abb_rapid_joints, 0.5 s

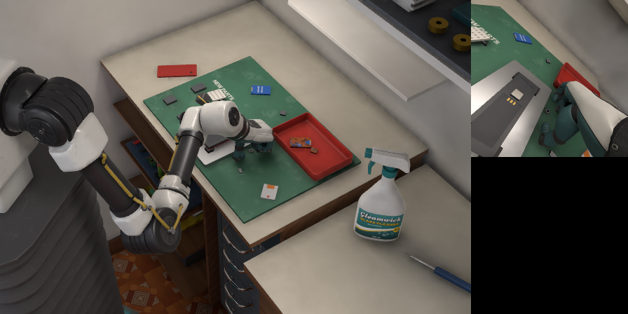R joints -2 25 105 2 -72 40, 429 -403 897, 1 0 -100, 84 -54 0, 31, tips 15 15 109, 16 79 110, 6 43 72, -9 40 63, -21 38 57. Torso joints 442. Base. Camera -716 -800 2172, 64 25 -73, 35 -94 -1
MoveAbsJ [-2.2,25.2,105.4,2.4,-72.4,40.4], vmax, fine, tool0;
g_MoveTo 30.8;
Set_thumb [15.4,15.0,109.2];
Set_index [15.5,78.7,109.8];
Set_middle [6.3,43.1,72.1];
Set_ring [-9.5,40.0,63.4];
Set_little [-21.0,38.5,57.1];
Set_torso [442.1];
Set_base [0.0,0.0,0.0];

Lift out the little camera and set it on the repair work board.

MoveAbsJ [-2.1,26.5,107.4,4.1,-74.0,39.7], vmax, fine, tool0;
g_MoveTo 35.0;
Set_thumb [15.2,12.5,109.3];
Set_index [14.9,80.8,110.7];
Set_middle [6.3,43.7,74.1];
Set_ring [-9.5,39.8,66.5];
Set_little [-21.0,38.7,59.7];
Set_base [-0.1,-0.1,0.0];
